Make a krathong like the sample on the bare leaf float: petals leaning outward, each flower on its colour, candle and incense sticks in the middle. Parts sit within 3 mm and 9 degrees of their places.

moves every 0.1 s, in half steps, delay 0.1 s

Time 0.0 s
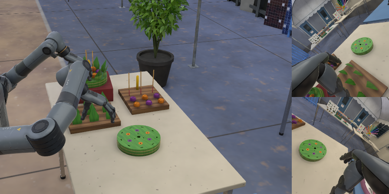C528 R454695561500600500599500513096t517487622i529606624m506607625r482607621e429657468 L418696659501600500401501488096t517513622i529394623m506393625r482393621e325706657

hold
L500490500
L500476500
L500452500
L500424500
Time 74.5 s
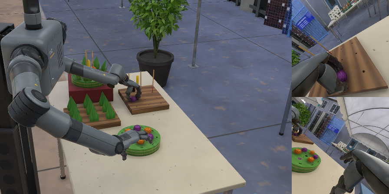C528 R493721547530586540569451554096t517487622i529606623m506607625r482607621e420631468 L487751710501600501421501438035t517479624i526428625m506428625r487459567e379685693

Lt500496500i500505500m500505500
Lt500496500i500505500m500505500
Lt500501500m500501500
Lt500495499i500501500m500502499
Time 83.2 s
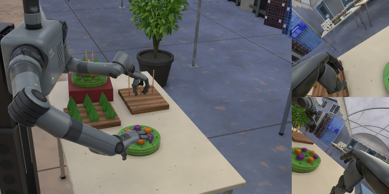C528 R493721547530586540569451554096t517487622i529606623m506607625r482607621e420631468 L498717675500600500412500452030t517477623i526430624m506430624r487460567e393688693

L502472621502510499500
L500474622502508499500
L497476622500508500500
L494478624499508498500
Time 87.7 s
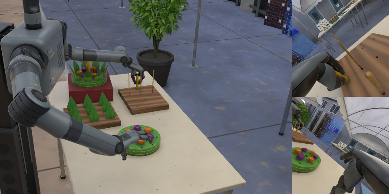C528 R493721547530586540569451554096t517487622i529606623m506607625r482607621e420631468 L493742749501600500405501469007t517466623i524444624m506442625r487460564e391679702

Lt501485495m500509496r500500497
Lr500500497
Lr500500497
L500498500
L500486500r500499497
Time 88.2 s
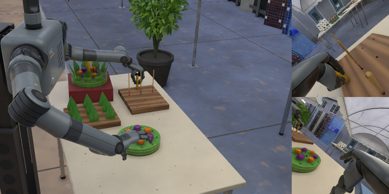C528 R493721547530586540569451554096t517487622i529606623m506607625r482607621e420631468 L493742749501600500405501469006t517466623i524445624m506442624r487460560e391679702

L500472500
L498456501
L502440499m500509496r500499499
L510420493e490472521
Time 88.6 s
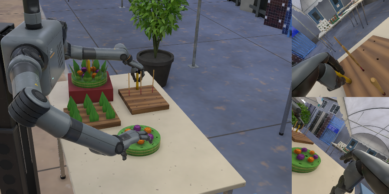C528 R493721547530586540569451554096t517487622i529606623m506607625r482607621e420631468 L493735750501600501405501469006t517466623i524445624m506442624r487459558e389676704

L522404482
L540402460t502484495m500510495r500499499
L557414438
L566432420t502482494i499508497m500511495
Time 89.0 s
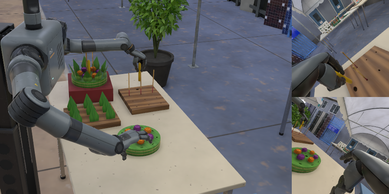C528 R493721547530586540569451554096t517487622i529606623m506607625r482607621e420631468 L499715743501600500405501469006t517466623i524445624m506442624r486458557e391671708

L567450407t502480493i499509497m500512494
L564462399t502479493
L559472393t502479492
L550482387m500513494
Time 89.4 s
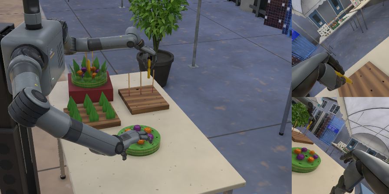C528 R493721547530586540569451554096t517487622i529606623m506607625r482607621e420631468 L513705723501600500405501469006t517466623i524445624m506442624r486457556e402673707

L544488384502500499500
L537494379
L529500377500502500500
L518506375
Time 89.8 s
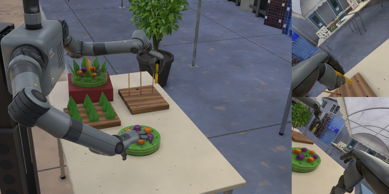C528 R493721547530586540569451554096t517487622i529606623m506607625r482607621e420631468 L521703697501600501405501469006t517465623i524444624m506442625r486457556e412677703

L509508374
L499512376500500500500
L492516376e529522465
L483520378
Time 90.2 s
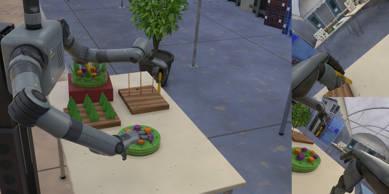C528 R493721547530586540569451554096t517487622i529606623m506607625r482607621e420631468 L522705670501600501405501469006t517465623i524444624m506442625r486457556e419682695

L474522379
L466526382
L459528385
L452532390501500502500e505526458
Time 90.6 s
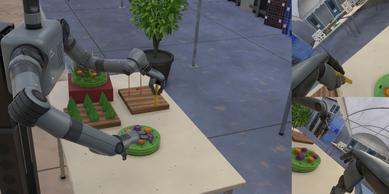C528 R493721547530586540569451554096t517487622i529606623m506607625r482607621e420631468 L516711644501600501405501469006t517465623i524444624m506442625r486457556e421689685

L446534394e501524460
L442542399t501480493i499510496m500514493
L440548410
L449556431
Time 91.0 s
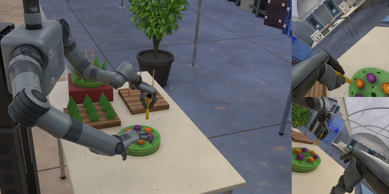C528 R493721547530586540569451554096t517487622i529606623m506607625r482607621e420631468 L504719622500600502405501469006t517466623i524445624m506442625r486457556e420695676

L464558455
L480550478
L494536495t501486495i500506497m500511494
L500520503i500505498
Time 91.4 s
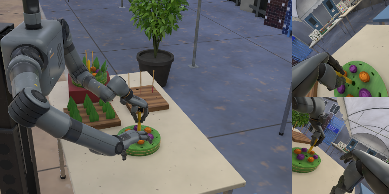C528 R493721547530586540569451554096t517487622i529606623m506607625r482607621e420631468 L498729613500600502405501469006t517466623i524445624m506443625r486457556e417697673

hold
L500500500m500510495
hold
L500500500
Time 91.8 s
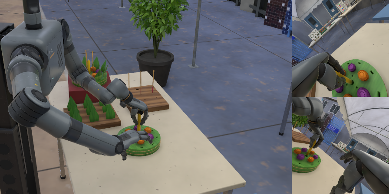C528 R493721547530586540569451554096t517487622i529606623m506607625r482607621e420631468 L498732613500600502405501469006t517466623i524445624m506443624r486457556e416697673

L500504500
L500508500
L500510500
L500510500e505498504
L500510500
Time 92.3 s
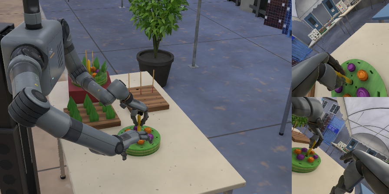C528 R493721547530586540569451554096t517487622i529606623m506607625r482607621e420631468 L498733613500600502405500469006t517466623i524445624m506443624r486457556e416697674

L500508500
L500510500
L500510500
L500510500
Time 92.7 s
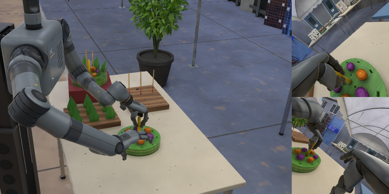C528 R493721547530586540569451554096t517487622i529606623m506607625r482607621e420631468 L498736613500600502405500469006t517466623i524445624m506443624r486457556e416697674

L500508500
L500508500
L500510500
L500510500
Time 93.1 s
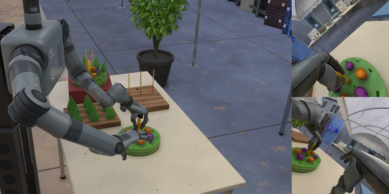C528 R493721547530586540569451554096t517487622i529606623m506607625r482607621e420631468 L498738613500600502405500469006t517466623i524445624m506443624r486457556e415697674

L500508500
L500510500
L500510500
hold
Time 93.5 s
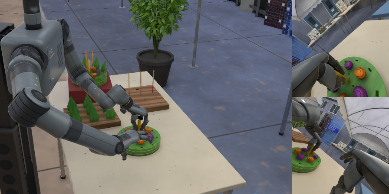C528 R493721547530586540569451554096t517487622i529606623m506607625r482607621e420631468 L498740613500600502405500469006t517466623i524445624m506443624r486457556e415697674

hold
Lt500489497i500504499m500509496
Lt500496499i500502500m500503499
Lt500501500i500499500m500499500
Lt500501500
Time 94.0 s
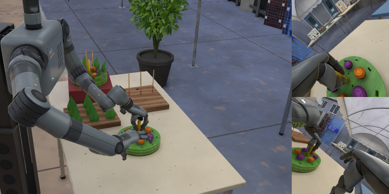C528 R493721547530586540569451554096t517487622i529606623m506607625r482607621e420631468 L498740613500600502405501469007t517467623i524444624m506442625r486457556e415697674

Lt500502500i500498500m500498500
Lt500502500i500497500m500498500
Lt500505500i501492500m500493500r500501502
Lt500508500i501489500m500490500r500501505
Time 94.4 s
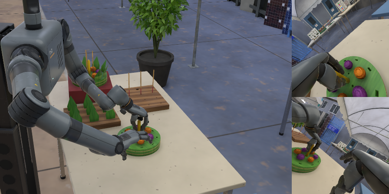C528 R493721547530586540569451554096t517487622i529606623m506607625r482607621e420631468 L498740613500600502405500469013t517470623i525442624m506440625r486457556e415697674

Lt500505500m500492500r500503506
Lm500496500r500502506
Lr500501505
Lr500500504
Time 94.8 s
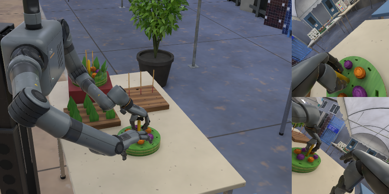C528 R493721547530586540569451554096t517487622i529606623m506607625r482607621e420631468 L498740613500600502405500469028t517475623i525432624m506431625r487460563e415697674

L500498500
L500486500
L500468500
L500440500
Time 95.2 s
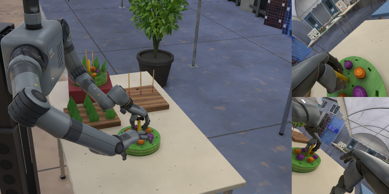C528 R493721547530586540569451554096t517487622i529606623m506607625r482607621e420631468 L498738613500600502405501469028t517476623i526431624m506431625r487460566e415697674

L502412499e522494500
L507394507e532490500
L515388521e536488499
L526390538e539484504
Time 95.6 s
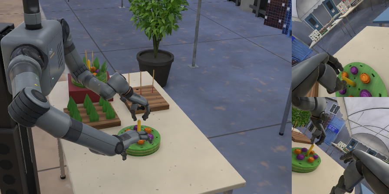C528 R493721547530586540569451554096t517487622i529606623m506607625r482607621e420631468 L499719614500600502405501469028t517476623i526431624m506431625r487460566e421695674

L536396551e543480509
L537406557
L534420552
L525444539
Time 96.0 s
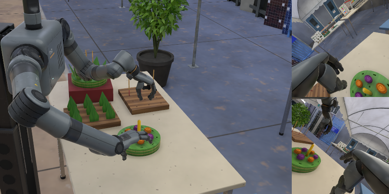C528 R493721547530586540569451554096t517487622i529606623m506607625r482607621e420631468 L506697625500600502405501469028t517475623i526431624m506431625r487460566e429691676

L516466523
L507484510
hold
hold
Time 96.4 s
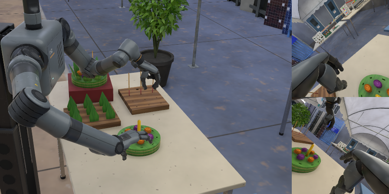C528 R493721547530586540569451554096t517487622i529606623m506607625r482607621e420631468 L509691629500600502405501469028t517475623i526431624m506431625r487460566e431690676

L500500500
L501502502
L505506504e500494510
L510510508496502501500e498490521
L516516509493506500500e495486531
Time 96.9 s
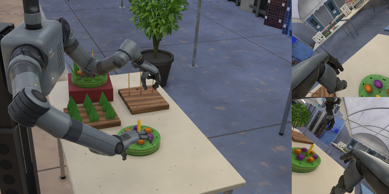C528 R493721547530586540569451554096t517487622i529606623m506607625r482607621e420631468 L510691630500600502405500470028t517476623i526431624m506431625r487460566e431689677

L516524506490510502500e492484537
L517530503485514503500e490478541
L517532503479514505500e488474545
L517532503476512507500e488468550
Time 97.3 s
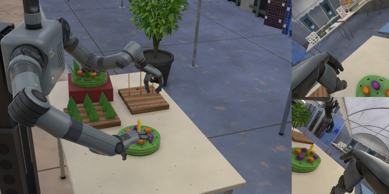C528 R493721547530586540569451554096t517487622i529606623m506607625r482607621e420631468 L514698630497599490402495479028t517475623i526431624m506431625r487460566e429684687

L515530507470512509500e487462555
L514526510464510508500e482456559
L512518514459504507500e479448561
L511508519454498508500e478442559
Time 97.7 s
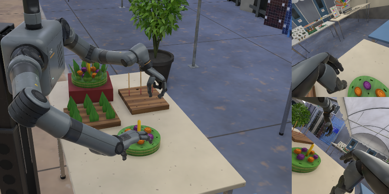C528 R493721547530586540569451554096t517487622i529606623m506607625r482607621e420631468 L517703631489594467402484488028t517476623i526431624m506431625r487460566e427675699

L511500529450494508500e472436558
L513492540445486509500e466432556
L518484553441476507500e465426551
L526468569442466504500e464420547
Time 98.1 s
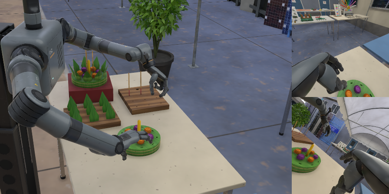C528 R493721547530586540569451554096t517487622i529606623m506607625r482607621e420631468 L520701638489573432404473487028t517475623i526431624m506431625r487460566e421660711

L533458589442458501500e464418540
L535466617443448498500e460420533
L530490647450438498500e457428525
L520506679458430495500e461436517
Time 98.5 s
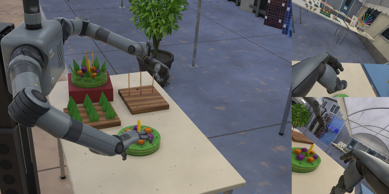C528 R493721547530586540569451554096t517487622i529606623m506607625r482607621e420631468 L528694661519540410413464466028t517476623i526431624m506431625r487460566e412643718

L509508701465426492500e465434512
L496500715475424488500
L483488717484426484500
L468478710493428483500
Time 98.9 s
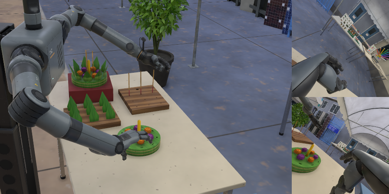C528 R493721547530586540569451554096t517487622i529606623m506607625r482607621e420631468 L530693707567518428439460432028t517475623i526431624m506431625r487460566e405630720

L457468701499432481500
L449458682503438481500
L446456660506444481500
L446452635510450483500
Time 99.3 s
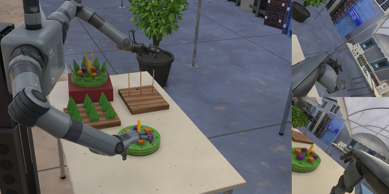C528 R493721547530586540569451554096t517487622i529606623m506607625r482607621e420631468 L521684749594507467471468410028t517475623i526431624m506431625r487460566e405618719

L447454610510458486500
L455460585508466487500
L465468561508474490500
L478478538505484494500
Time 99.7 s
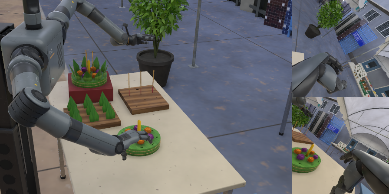C528 R493721547530586540569451554096t517487622i529606623m506607625r482607621e420631468 L511675769600499493493476403028t517475623i526431624m506431625r487460566e406612717

L488488521502492496500
L496498508500496497500
hold
hold
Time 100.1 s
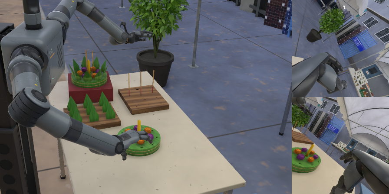C528 R493721547530586540569451554096t517487622i529606623m506607625r482607621e420631468 L510673772600497497496477403028t517475623i526431624m506431625r487460566e406612717

hold
hold
hold
L500500497
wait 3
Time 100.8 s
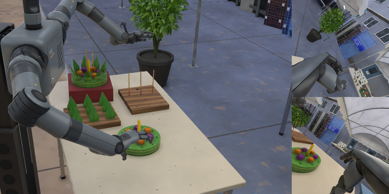C528 R493721547530586540569451554096t517487622i529606623m506607625r482607621e420631468 L510673772600496497496477403028t517476623i526431624m506431625r487460566e406612717

Lt500502500i500497501m500502499
Lt499511502i501487503m500512491
Lt500524502i503474502m500521475
Lt501528500i503472499m500520462
Lt500527496i502477496m500513465
Lt500516496
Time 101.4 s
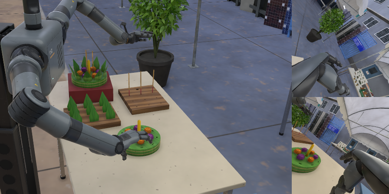C528 R493721547530586540569451554096t517487622i529606623m506607625r482607621e420631468 L510673772600496497496477403056t517501625i528404626m506454592r487460566e406612717

Lm500503491
Lm500501494
Lm500500496
hold
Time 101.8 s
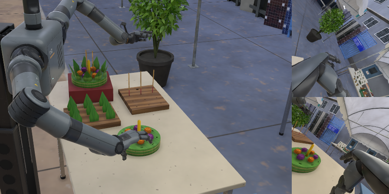C528 R493721547530586540569451554096t517487622i529606623m506607625r482607621e420631468 L510673772600496497496477403070t517513622i529395624m506457577r487460566e406612717

hold
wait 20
L500492500t500489502i499509502
L500482497t500484501i498515501
L500470493t500484497i498515499
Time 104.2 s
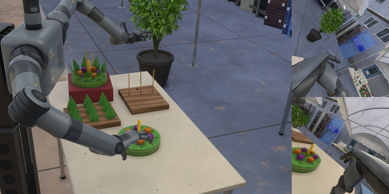C528 R493721547530586540569451554096t517487622i529606623m506607625r482607621e420631468 L510672772600496497496477403063t517507623i528400625m506457575r487460566e406610716

L501462487t500488492i499511494
L504460475t500488486i499511487e520448476
L505466462t500489487i499511486
L505482448t500489492i499510490
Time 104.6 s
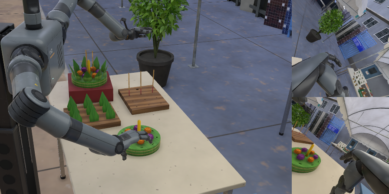C528 R493721547530586540569451554096t517487622i529606623m506607625r482607621e420631468 L510664768600497497496477403034t517488613i527419616m506457575r487460566e410599712

L501498436t500490497i499510496
L495518430t500489499i499510499
L488534428t500497500i500501500
L481546431t501497498i500503498m500500498r500500499
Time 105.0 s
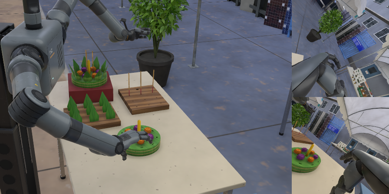C528 R493721547530586540569451554096t517487622i529606623m506607625r482607621e420631468 L510665756600497497496477403018t517477608i526430609m506457575r487460566e411596710

L474552435t500502500i499504500m500500499r500500501
L467560442t500499500i499505500
L463562448t500498501i500504501m500500501r500500501
L459564455t500496500
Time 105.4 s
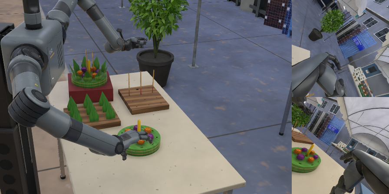C528 R493721547530586540569451554096t517487622i529606623m506607625r482607621e420631468 L503678740600497497496477403014t517476608i526435609m506457574r487460567e408604714

L455566460502502499500t500497500i500501500
L451566468t501496498i500505498m500500499r500500498
L447566473t500499500i500500501m500499500r500499500
L445566477t500499500i500502500
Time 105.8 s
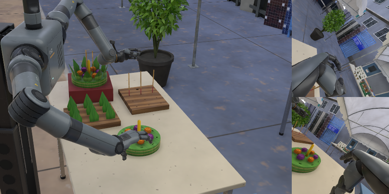C528 R493721547530586540569451554096t517487622i529606623m506607625r482607621e420631468 L493692732600496497496478403007t518471607i525438608m506456575r487460566e403617718

L445566480t499501501i500498501m500500501r500500501
L444566486
L443566491i500498500
L445564495
